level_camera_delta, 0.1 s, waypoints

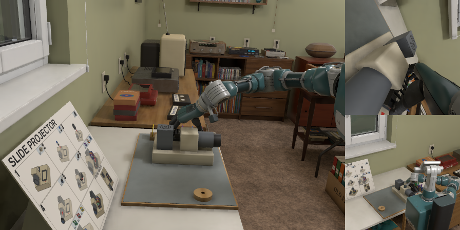R 77 471 1252, 5 88 47, -100 5 1, 96, tips 15 -14 122, 21 99 125, 4 99 126, -13 91 122, -27 92 108. Camera 555, 1 31 95, 100 -4 0

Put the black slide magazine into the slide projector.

R499500501500500500500t500496498i500504500m500503500r500503499l500503499
